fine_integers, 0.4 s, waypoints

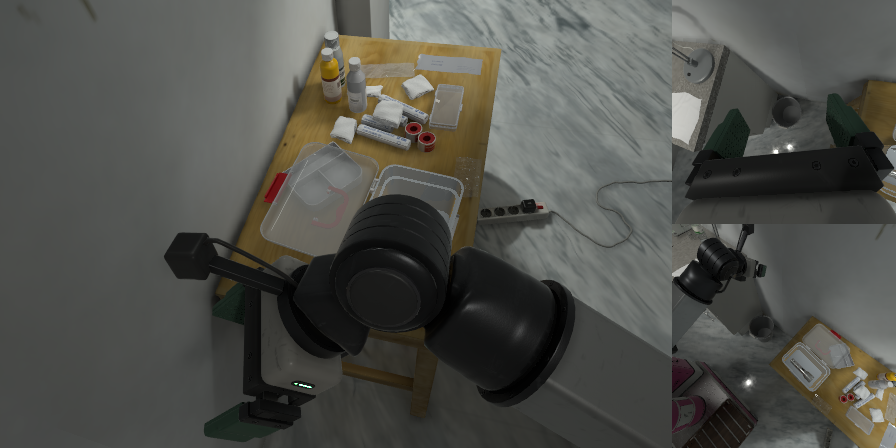R 30 890 437, -34 68 -65, 93 36 -10, 94. Camera -63 733 845, 51 22 -83, 26 -96 -10
2971,88989,43654,-13607,-19005,-5009,9400

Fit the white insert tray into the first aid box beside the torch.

3857,89125,43274,-13487,-18998,-4977,8700
